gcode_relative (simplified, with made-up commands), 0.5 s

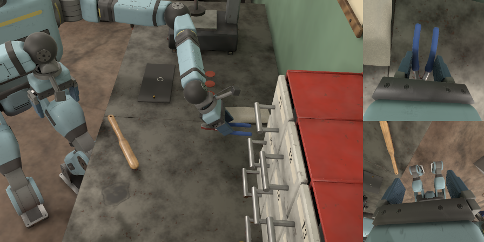R 556 -32 291, 0 0 -100, 0 -100 0, 94. L 782 430 83, 47 44 -77, 69 -73 0, 48. Camera 1359 -278 951, -55 48 -69, 65 76 1

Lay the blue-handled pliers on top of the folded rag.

T2 G91 G1 X-36.3 Y109.3 Z-0.4 A-0.2 B0.0 C2.4 S38.0
